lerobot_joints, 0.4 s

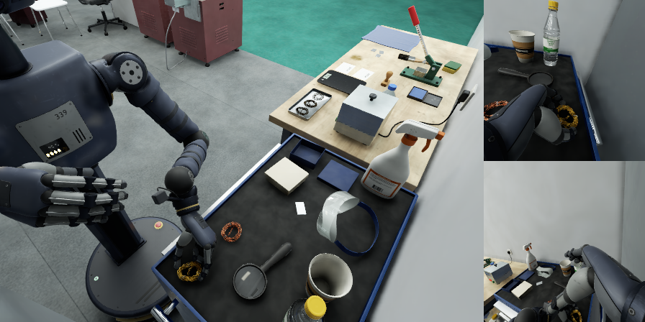R joints 66 45 -36 142 -123 68 -87, 417 -28 1301, 15 81 -56, 94 6 34, 96, tips 15 -12 123, 21 106 124, 4 106 125, -13 107 122, -28 104 102. L joints 20 24 -38 121 14 -66 82, 512 19 981, 18 -68 -71, -96 -26 0, 34, tips 15 -13 124, 15 -80 126, 6 -44 72, -10 -40 63, -21 -40 57. Torso joints 761. Camera 752 -87 1630, -42 53 -73, 77 64 2
{"right_j1.pos": 66.3, "right_j2.pos": 45.4, "right_j3.pos": -35.8, "right_j4.pos": 141.8, "right_j5.pos": -122.8, "right_j6.pos": 68.2, "right_j7.pos": -86.9, "right_grip.pos": 100, "right_thumb_x.pos": 14.9, "right_thumb_y.pos": -12.0, "right_thumb_z.pos": 123.1, "right_index_x.pos": 21.1, "right_index_y.pos": 105.6, "right_index_z.pos": 124.2, "right_middle_x.pos": 3.9, "right_middle_y.pos": 106.3, "right_middle_z.pos": 125.3, "right_ring_x.pos": -12.6, "right_ring_y.pos": 106.7, "right_ring_z.pos": 121.6, "right_little_x.pos": -28.1, "right_little_y.pos": 104.3, "right_little_z.pos": 102.2, "left_j1.pos": 20.0, "left_j2.pos": 24.2, "left_j3.pos": -38.2, "left_j4.pos": 120.9, "left_j5.pos": 14.3, "left_j6.pos": -66.3, "left_j7.pos": 82.0, "left_grip.pos": 35, "left_thumb_x.pos": 15.4, "left_thumb_y.pos": -13.4, "left_thumb_z.pos": 124.5, "left_index_x.pos": 15.0, "left_index_y.pos": -80.4, "left_index_z.pos": 125.6, "left_middle_x.pos": 6.1, "left_middle_y.pos": -43.7, "left_middle_z.pos": 71.7, "left_ring_x.pos": -9.9, "left_ring_y.pos": -40.0, "left_ring_z.pos": 63.2, "left_little_x.pos": -21.2, "left_little_y.pos": -39.8, "left_little_z.pos": 57.0, "t1.pos": 761.0}

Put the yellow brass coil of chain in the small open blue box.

{"right_j1.pos": 66.5, "right_j2.pos": 45.1, "right_j3.pos": -36.0, "right_j4.pos": 141.9, "right_j5.pos": -123.1, "right_j6.pos": 68.5, "right_j7.pos": -86.8, "right_grip.pos": 100, "right_thumb_x.pos": 14.9, "right_thumb_y.pos": -12.0, "right_thumb_z.pos": 123.1, "right_index_x.pos": 21.1, "right_index_y.pos": 105.6, "right_index_z.pos": 124.3, "right_middle_x.pos": 3.9, "right_middle_y.pos": 106.3, "right_middle_z.pos": 125.3, "right_ring_x.pos": -12.6, "right_ring_y.pos": 106.7, "right_ring_z.pos": 121.6, "right_little_x.pos": -28.1, "right_little_y.pos": 104.3, "right_little_z.pos": 102.2, "left_j1.pos": 26.2, "left_j2.pos": 24.7, "left_j3.pos": -34.3, "left_j4.pos": 127.5, "left_j5.pos": 18.4, "left_j6.pos": -80.6, "left_j7.pos": 84.2, "left_grip.pos": 19, "left_thumb_x.pos": 15.6, "left_thumb_y.pos": -21.2, "left_thumb_z.pos": 124.3, "left_index_x.pos": 16.1, "left_index_y.pos": -73.3, "left_index_z.pos": 125.4, "left_middle_x.pos": 6.1, "left_middle_y.pos": -43.7, "left_middle_z.pos": 67.7, "left_ring_x.pos": -9.9, "left_ring_y.pos": -40.0, "left_ring_z.pos": 59.3, "left_little_x.pos": -21.2, "left_little_y.pos": -39.8, "left_little_z.pos": 55.0, "t1.pos": 761.6}
